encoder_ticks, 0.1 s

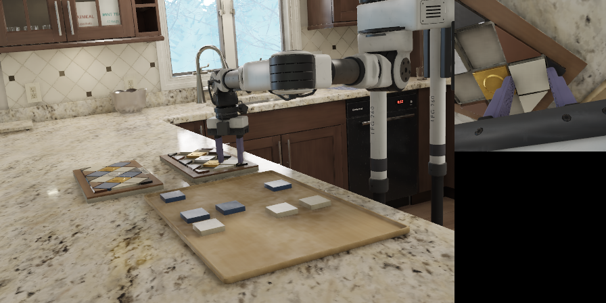R joints -18 95 93 118 87 85 40, 565 -283 35, 0 0 -100, -64 77 0, 49. Torso joints 690. Base. Camera 1201 925 348, -45 -87 -21, -88 48 -9
1843,3128,3101,3392,3034,3019,2507,49,690,0,0,2048

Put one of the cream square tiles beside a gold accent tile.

1843,3128,3101,3391,3034,3019,2507,64,690,0,0,2048
